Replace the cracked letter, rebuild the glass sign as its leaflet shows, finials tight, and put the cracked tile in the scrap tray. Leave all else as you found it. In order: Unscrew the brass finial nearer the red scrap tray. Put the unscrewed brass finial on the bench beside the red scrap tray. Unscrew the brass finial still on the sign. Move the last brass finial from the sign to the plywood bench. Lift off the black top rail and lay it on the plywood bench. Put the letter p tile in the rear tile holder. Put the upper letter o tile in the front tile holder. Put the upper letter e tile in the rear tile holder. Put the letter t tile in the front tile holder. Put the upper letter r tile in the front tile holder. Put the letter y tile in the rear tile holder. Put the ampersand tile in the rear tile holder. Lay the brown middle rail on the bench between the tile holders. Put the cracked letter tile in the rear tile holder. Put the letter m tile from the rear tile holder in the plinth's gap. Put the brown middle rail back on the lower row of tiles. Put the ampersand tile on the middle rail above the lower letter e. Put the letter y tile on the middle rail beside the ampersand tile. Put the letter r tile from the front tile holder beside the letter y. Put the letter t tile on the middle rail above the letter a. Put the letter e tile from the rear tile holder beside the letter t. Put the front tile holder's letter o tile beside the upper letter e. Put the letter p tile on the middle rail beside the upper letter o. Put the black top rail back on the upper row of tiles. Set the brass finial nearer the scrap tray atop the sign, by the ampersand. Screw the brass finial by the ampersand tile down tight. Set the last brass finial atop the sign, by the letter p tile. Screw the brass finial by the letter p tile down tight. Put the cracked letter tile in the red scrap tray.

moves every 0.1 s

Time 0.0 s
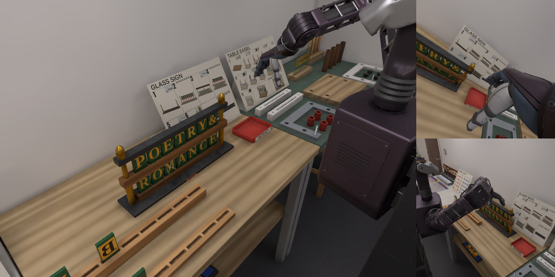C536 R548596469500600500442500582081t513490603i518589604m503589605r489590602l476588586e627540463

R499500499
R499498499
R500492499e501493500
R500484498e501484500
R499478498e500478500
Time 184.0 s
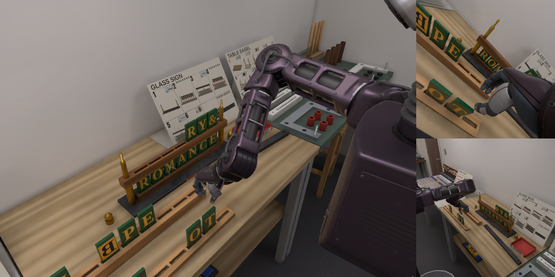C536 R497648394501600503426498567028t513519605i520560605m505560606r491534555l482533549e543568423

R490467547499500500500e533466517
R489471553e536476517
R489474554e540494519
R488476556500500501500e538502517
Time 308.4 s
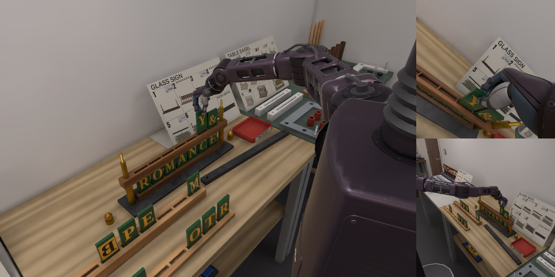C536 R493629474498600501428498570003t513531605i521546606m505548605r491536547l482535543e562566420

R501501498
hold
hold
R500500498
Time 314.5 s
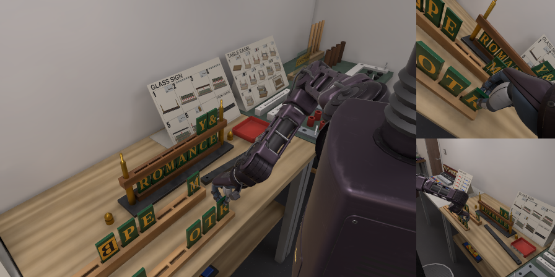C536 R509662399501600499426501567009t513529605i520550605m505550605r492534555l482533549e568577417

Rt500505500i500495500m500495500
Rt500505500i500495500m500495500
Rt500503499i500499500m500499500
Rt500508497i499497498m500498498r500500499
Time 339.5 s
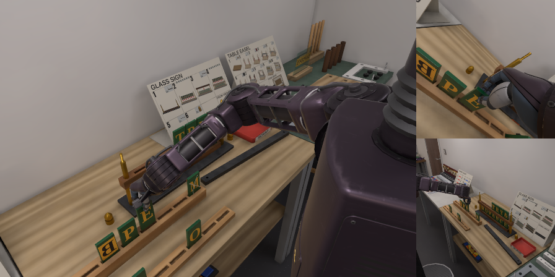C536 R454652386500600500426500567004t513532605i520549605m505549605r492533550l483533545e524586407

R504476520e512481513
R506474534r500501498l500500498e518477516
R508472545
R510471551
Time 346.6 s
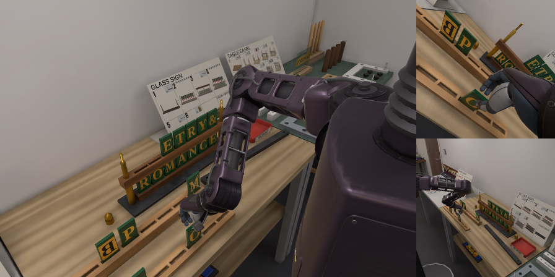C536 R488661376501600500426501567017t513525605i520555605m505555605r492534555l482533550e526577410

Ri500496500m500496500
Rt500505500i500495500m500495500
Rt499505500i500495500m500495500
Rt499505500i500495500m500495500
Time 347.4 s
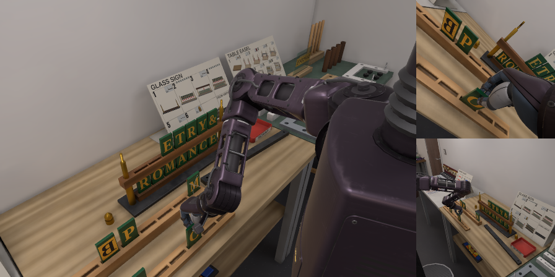C536 R488662376501600500426501568005t513531605i520548605m506548605r492534555l482533550e526578410

Rt501512496i499496498m499496498r500500497
Ri499494498m499495497l501500498
R500495499m499494497r500500498
R500488499r500500498l501500498
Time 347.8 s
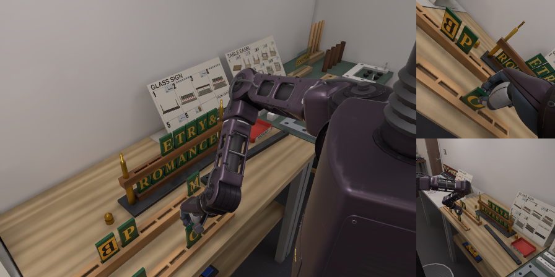C536 R488661376501600500426501568004t513532604i520549605m505549605r492534552l483533547e526578410

R499482501e502486505
R496480506m500495498r500500498l500500498
R491478515
R484476527r500500498l500500498
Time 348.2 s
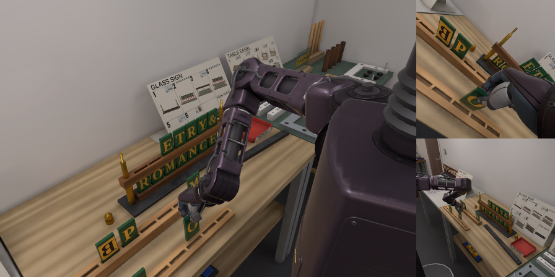C536 R486654379501600500426501568004t513532604i520548605m505549605r492534550l482533545e528571413

R478474536
R475472542e525481510
R474472544r500501499l500501499e527488509
R474472545
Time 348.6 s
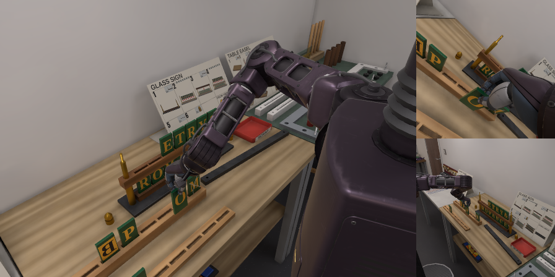C536 R477643395501600500426501568004t513532604i520548605m505549605r492534549l482533544e538563417

R473473545
R472475545501500500500
R472477545r499501499l500501500
R473478545
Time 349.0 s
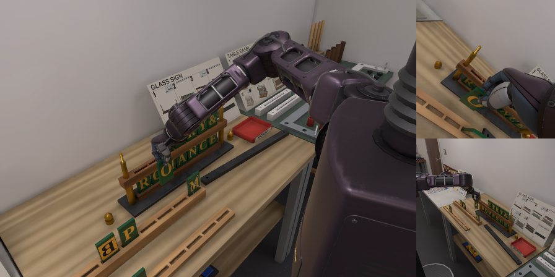C536 R465633414501600500426501567004t513532604i520548605m505549605r492535548l482534543e539558418

R475481542e490490497
R477486538e487493496
R483492529e486497496
R488497520
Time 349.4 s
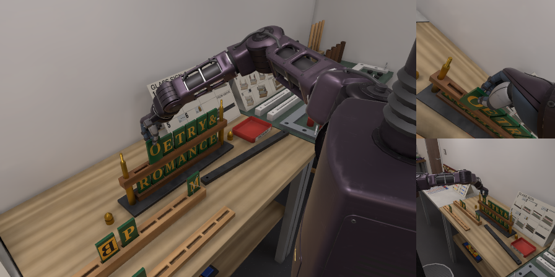C536 R456628430501600500426501567004t513532604i520548605m505549605r491535547l482535543e535555416

R494500511
hold
hold
hold
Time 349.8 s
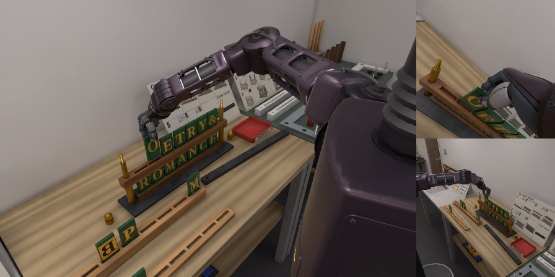C536 R454628433501600500426501567004t513532604i520548605m505549605r491535547l482535543e533556416

R500499498
R500499498
R502500497502500502500
R503502497503501503500
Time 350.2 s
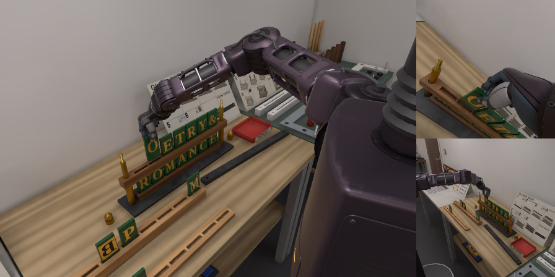C536 R454629433500600502426499568004t513532604i520548605m505549605r491535547l482535543e533556416

R503504497
R502506498
R501507498
R500507499
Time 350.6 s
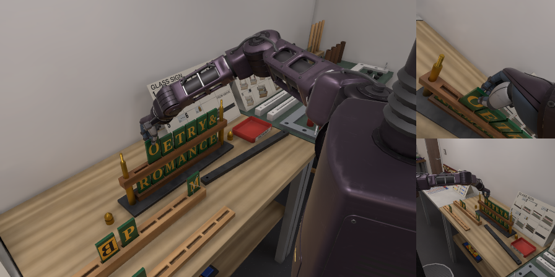C536 R455631433499600503427497568004t513532604i520548605m505549605r491535547l482535543e534557416

R500507499
R501507499
R501507498
R501507498
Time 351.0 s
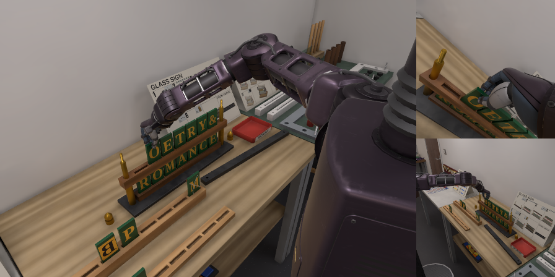C536 R455635433499600503427497568004t513532604i520548605m505549605r491535547l482535543e533559416

hold
R500501499
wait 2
Rt501508498i499496499m500496499
Rt500503499i500499499m500499499
Rt500499500i500501500m500501500
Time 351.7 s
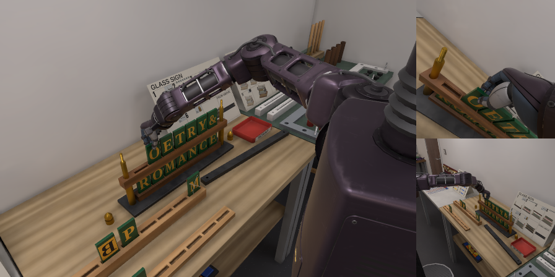C536 R455635433498600503427497568005t513531605i521549605m506549605r491535547l482535543e532560416

Rt500497500i500503500m500503500
Rt500495500i500505500m500505500
Rt500487499i500512500m500511500r500500501l500500501
Rt500489500i500509500m500508500r500499505l500498504
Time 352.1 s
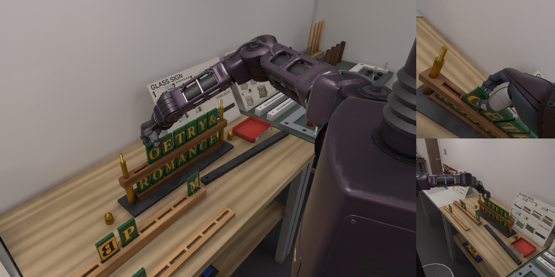C536 R455636433499600503427497568021t513523604i521557605m506557605r491535548l482535544e532560416

Rt500493500r500500504l500499503
Ri499501500r500499502
Rr501498503l501499503
Rr501498503
hold
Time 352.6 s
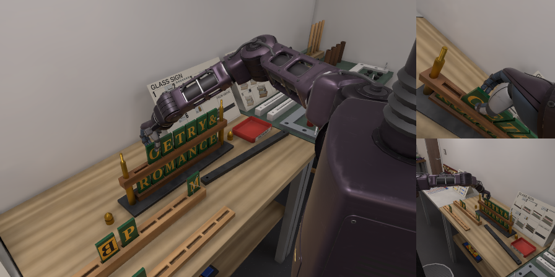C536 R455636433499600503427497568028t513519605i520560605m506559605r492533553l482533548e532560416

R501497498l500500501
R501487498r500501501l500500501
R502478495
R504475485
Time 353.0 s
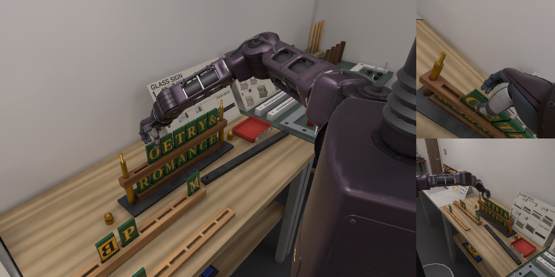C536 R455631432498600503427497568028t513519605i520560605m506559605r492533555l482532550e534558416

R506480472e508487502
R502491458e498491499
R496503448499500499500e485499495
R490513443e474507491
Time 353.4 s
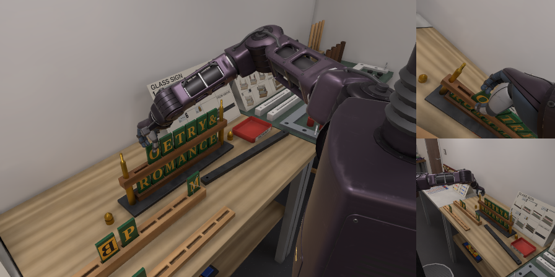C536 R456627417498600502427497568028t513519605i520560605m506559605r492534555l482532550e533555416

R488519443499499499500e469511488
R487523446e466513485
R486525447
R486526448499500499500
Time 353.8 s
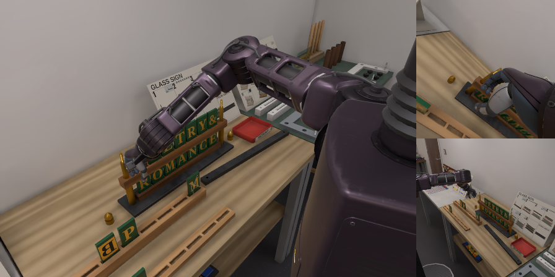C536 R450636395499600502426498568028t513519605i520560605m506559605r492534555l482532550e519560410

R485527450
R487526456499500500500e469518475
R489522463e475516477
R493516474
